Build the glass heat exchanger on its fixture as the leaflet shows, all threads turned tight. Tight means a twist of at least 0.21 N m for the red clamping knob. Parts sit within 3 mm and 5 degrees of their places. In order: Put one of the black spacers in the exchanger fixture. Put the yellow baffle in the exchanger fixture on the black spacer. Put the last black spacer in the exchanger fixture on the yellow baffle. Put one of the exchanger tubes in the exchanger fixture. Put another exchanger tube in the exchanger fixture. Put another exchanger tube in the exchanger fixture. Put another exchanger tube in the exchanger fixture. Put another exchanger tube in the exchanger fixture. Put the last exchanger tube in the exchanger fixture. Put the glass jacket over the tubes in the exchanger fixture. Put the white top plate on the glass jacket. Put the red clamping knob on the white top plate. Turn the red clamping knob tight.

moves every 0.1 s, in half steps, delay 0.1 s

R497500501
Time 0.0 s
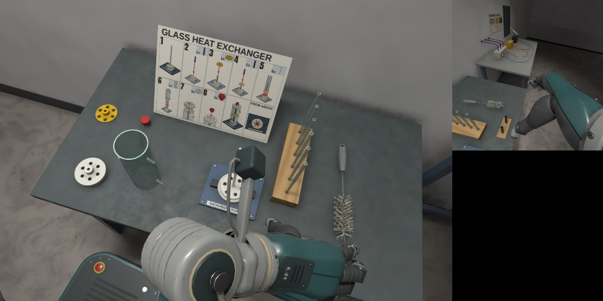C563 R534609270529587540592487462096t515488623i521606624m504606625r487607622l472604602e493613189

R504504500502498501500
R516512498506496500500
R533522498511492500500
R554534496515488500500
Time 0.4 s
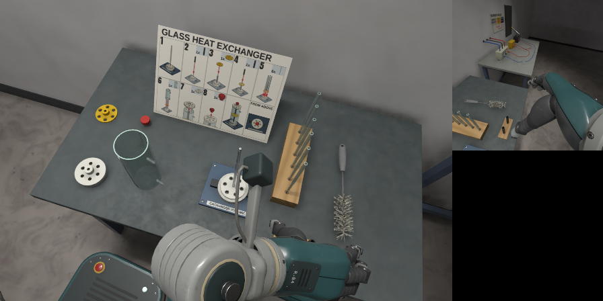C563 R538612270527585545593489465096t515488623i521606624m504606625r487607622l472604602e489617187

R569546494522484500500e443546481
R580556494526482500500e447544487
R587560494528480501500e458538496
R591560494528480501500e476530505
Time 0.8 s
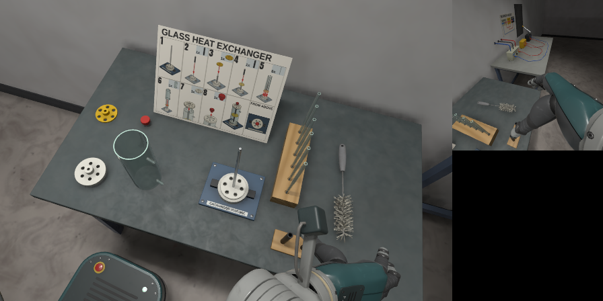C563 R555623269518576562597496476096t515488623i521606624m504606625r487607622l472604602e479626185

R584556495526482500500e492520510
R573550495523484501500
R557538497520488499500
R540526497513492499500
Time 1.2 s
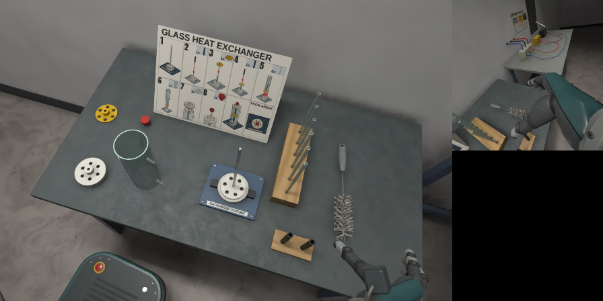C563 R573635269508563577599500489096t515488623i521606624m504606625r487607622l472604602e479628187

R522512500507496499500
R506502500
hold
hold
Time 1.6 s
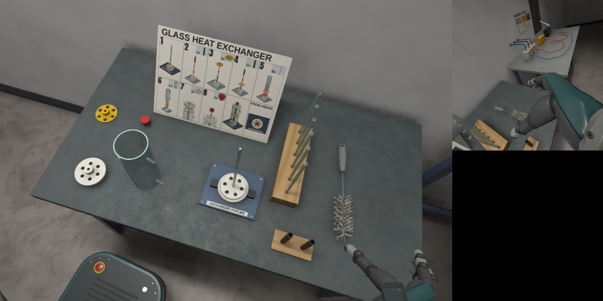C563 R575635269508562578599500490096t515488623i521606624m504606625r487607622l472604602e480628188

R497500501
hold
hold
R495500502
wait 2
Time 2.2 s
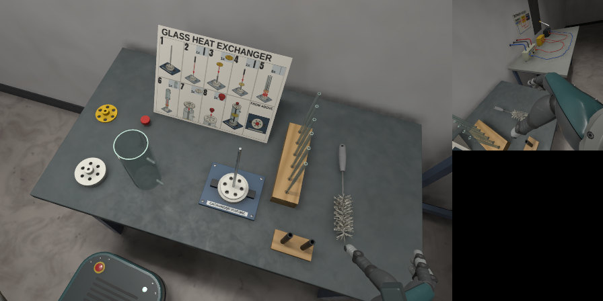C563 R574636269508562578599500490096t515488623i521606624m504606625r487607622l472604602e479629188

hold
hold
R497506503e504502500
R497516503e504514500
R497530501e504530502
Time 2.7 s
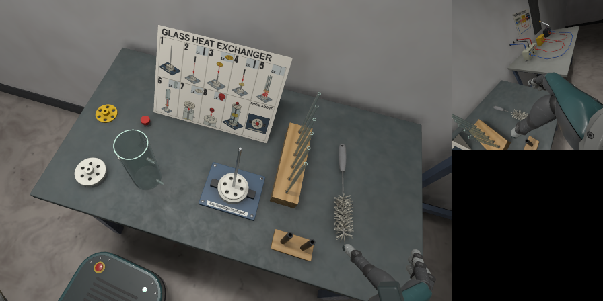C563 R574638269508562578599500490096t515488623i521606624m504606625r487607622l472604602e479630187

R498540499e501540503
R497550501e499544502
R497550501e499544502
R497544501e502542501
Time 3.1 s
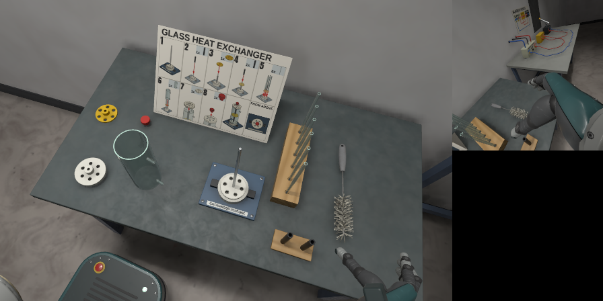C563 R574649269508562578599500490096t515488623i521606624m504606625r487607622l472604602e479640188

R497538501e504540502
R497538501e504540502
R497540501e504540502
R497540501e502540501
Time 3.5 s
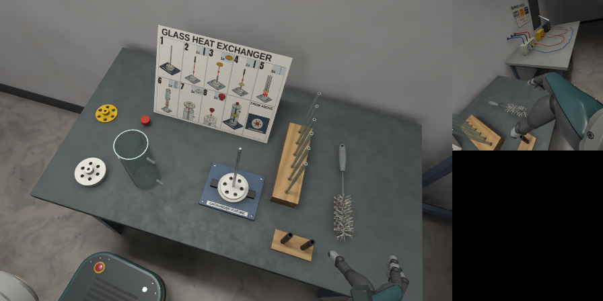C563 R574657269508562578599500490096t515488623i521606624m504606625r487607622l472604602e479649188

R497536501e504538502
R497536501e504538502
R497538501e504538502
R497540501e502538501
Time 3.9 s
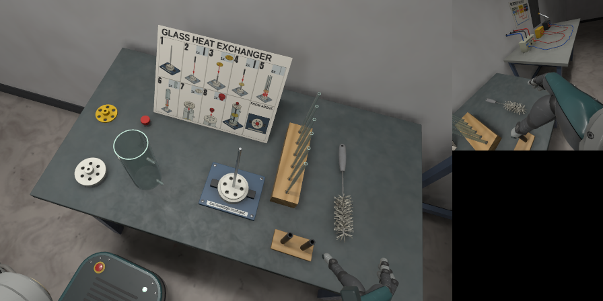C563 R574666269508562578599500490096t515488623i521606624m504606625r487607622l472604602e479657188

R497538501e502538501
R497538501e504538502
R499536502e504538502
R499532502e504538502
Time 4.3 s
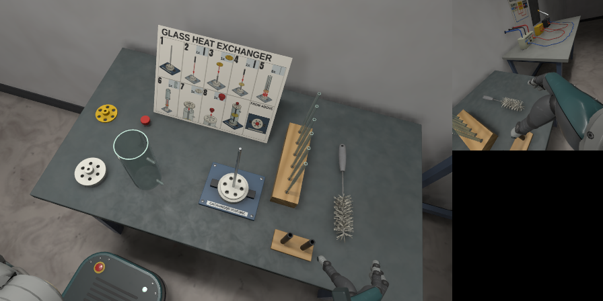C563 R574675269508562578599500490096t515488623i521606624m504606625r487607622l472604602e479666188

R498524499e506534500
R497512501
hold
hold
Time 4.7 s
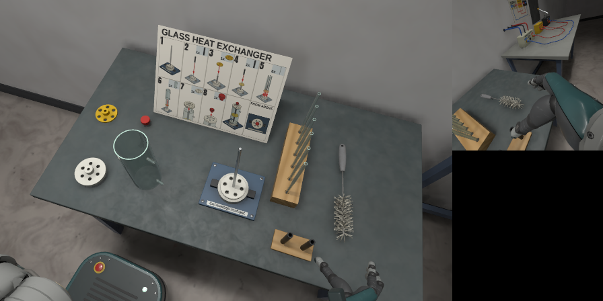C563 R574678269508562578599500490096t515488623i521606624m504606625r487607622l472604602e480671188

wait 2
R498500499
Rm500498500
Ri498500500m500481499r500489501l500498501
Ri496500500m500456485r500458494l502476507
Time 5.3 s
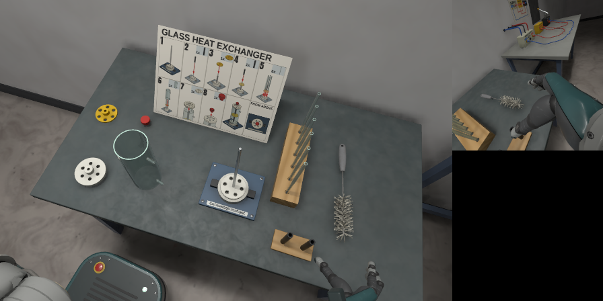C563 R574678269508562578599500490096t515488623i521606624m504601625r488604622l472604603e480670188

Ri495500500m502445462r502437467l506446496
Rm502459456r503449448l507439468
Ri498500500m502482469r502477457l505461455
Rl501490465
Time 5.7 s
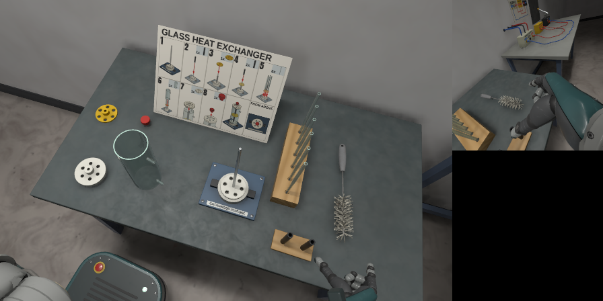C563 R574678269508562578599500490071t515488623i516604624m506544581r490539575l479538577e480670188

Rm500499494l500501484
Ri500499500m500500496r500501495
R497504501500498500500t500506501i500494501l501500497
R497512501500494500500t500511501i500489501
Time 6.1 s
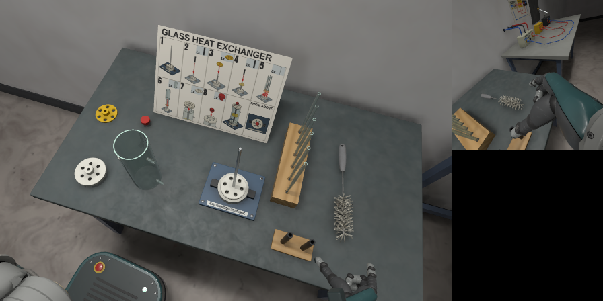C563 R574678269508562578600500490069t515489623i516603624m506543575r490540567l479539561e479670188

R498522499500486500500t500512501i500486501m500500499
R499532497500480500500t500513500i500486500
R499544497500474500500t500513500i500487500
R499552497500468500500t500513500i500487500
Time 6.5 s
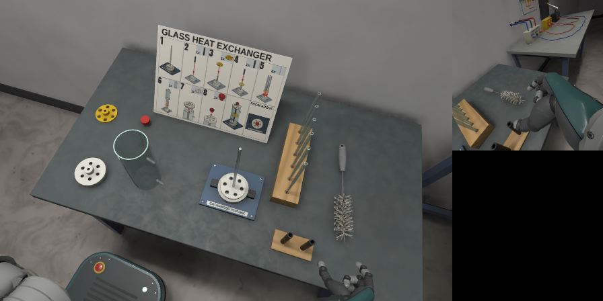C563 R574686268496562579600500505043t515506624i516585625m506543574r490540566l479539560e480670188

R500554496500466500500t500513500i500487500
R500556496500466500500t500511500i500489500
R499552497500468500500t500509500i500495500
R498544499498472499500t500499500i499500500
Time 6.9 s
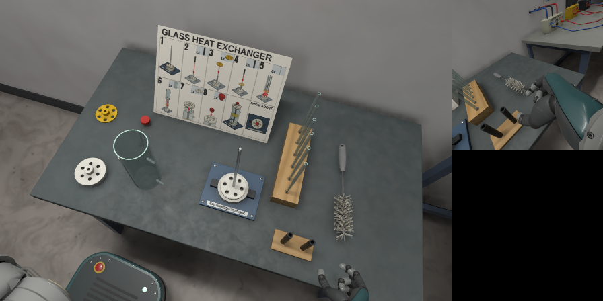C563 R573698267476561576596501529023t515520624i516572625m506543574r490540566l479539560e484672194

R498534499499480497500t501508499i501488498m500500499r500500498l500500499
R498524499500486500500t500501500i500498500m500501500r500500499l500500499
R496512498500492500500t500502500i500498500
Rt500516497i501488497m500500499r500500499l500500499
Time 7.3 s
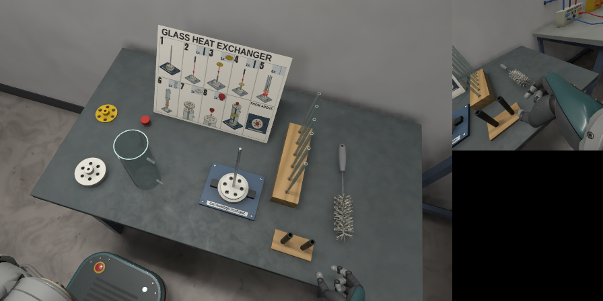C563 R573703267468561572591500540018t516523624i516568625m506544574r490540565l479539559e488673199

Rt499501500i499502500m500500501r500500501l500500501
R497498501m500500501
Rm500500501
hold
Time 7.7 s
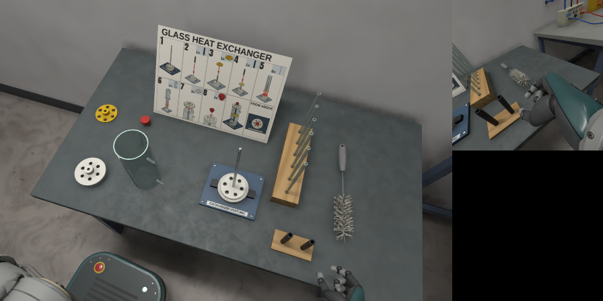C563 R573704267468561572591500540017t515525624i515569625m506544574r490540566l478539560e487673198

hold
R498496499
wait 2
R497500503
R493502512
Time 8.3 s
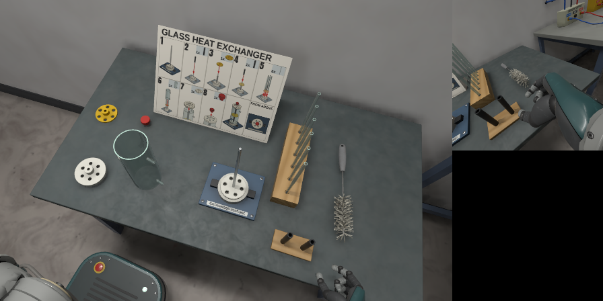C563 R573703267468561572592500540018t514524624i515570625m506544574r490540566l478539560e488673198

R488506525
R481512542
R475516550
R477514545
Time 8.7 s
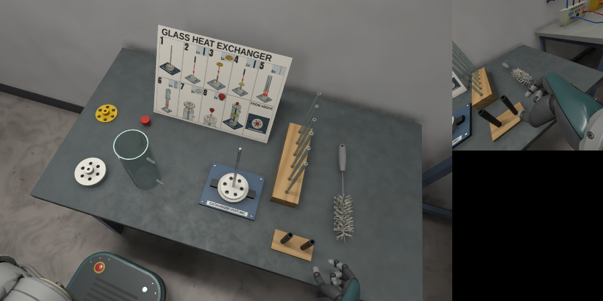C563 R570706274468561572591500540018t514524624i515570625m506544574r490540566l478539560e486676200

R485510533
R491504516
hold
hold
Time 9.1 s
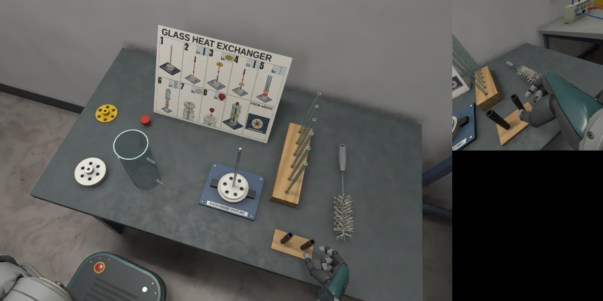C563 R568707280468561572592500540018t514524624i515570625m506544574r490540566l478539560e486677201

hold
hold
R494502510
R489504521
R488504525
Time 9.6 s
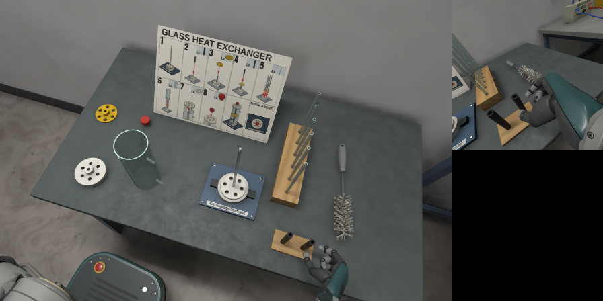C563 R567708282468562572591500540018t514524624i515570625m506544574r490540566l478539560e486677201

R488504523
R490502513
hold
R498498499
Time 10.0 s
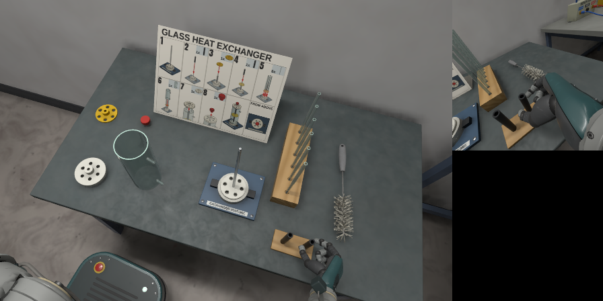C563 R565709285468561572591500540018t514524624i515570625m506544574r490540566l478539560e485678202

Rt501503500i500499500
Rt501505500i500496500
Rt500505500
Rt500504500i500496500
Rt500504500i500496500
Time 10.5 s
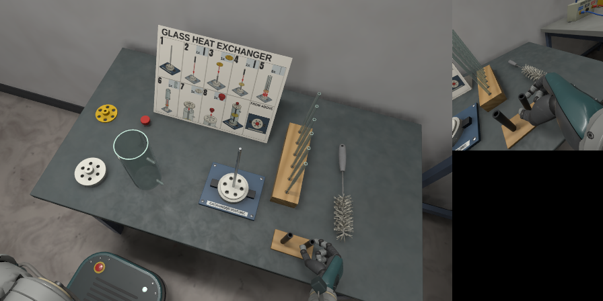C563 R565709285468561572591500540012t515528624i515566625m506544574r490540566l478539560e485678202

Ri500496500
Rt500503500i500496500
Rt500504500i500496500
Ri501496500
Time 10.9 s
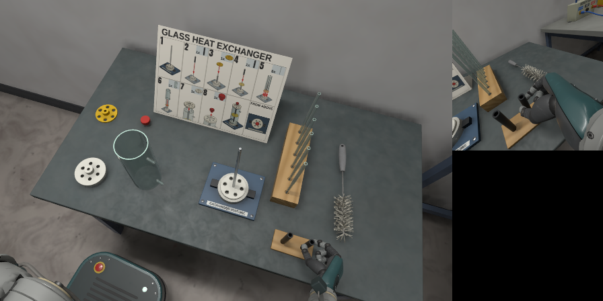C563 R565709285468561572591500540006t515532624i515562625m506544574r490540566l478539560e485678202

Rt499500500i500499500
Rt500504498i501495498m500500499r500500499l501500499
Rt501509497i501491497m500500497r500500497l501500497
Rt502513496i502488496
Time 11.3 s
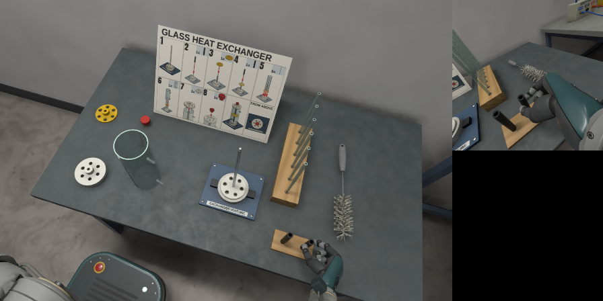C563 R565709285468561572591500540004t515533624i516560625m506544574r490540566l479539559e485678202

Rm500500497r500500497l501500497
Rm500500497r500500497l501500497
Rm500500497
Rm500500497r500500497l500500498
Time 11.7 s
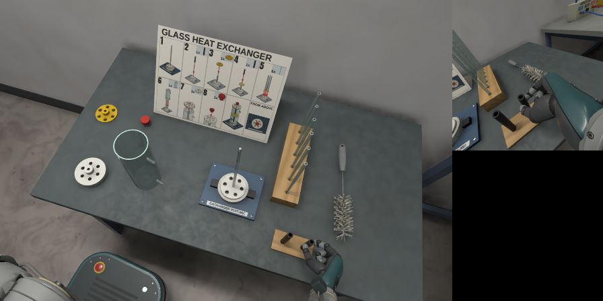C563 R565709285468561572591500540003t515534624i516560625m506544570r490540562l479539555e485678202

R498496499m500500497r500500497l500500498
R498484499
R497468501m500500497r500501497l500501498
R497444501e513474484
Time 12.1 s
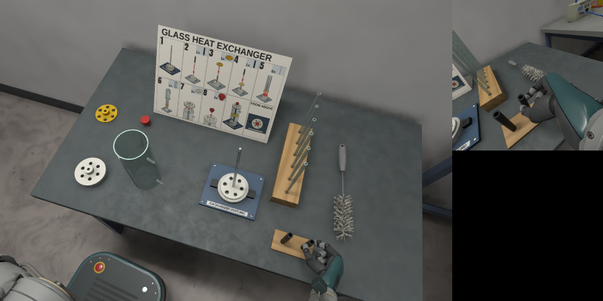C563 R566707285468561572592500540003t515534624i516560625m506544566r490540559l479539553e486677201

R496426500m500500497e517466479
R495422502
R495430507500504500500m500501498r500501499l500501499
R493444517500516500500
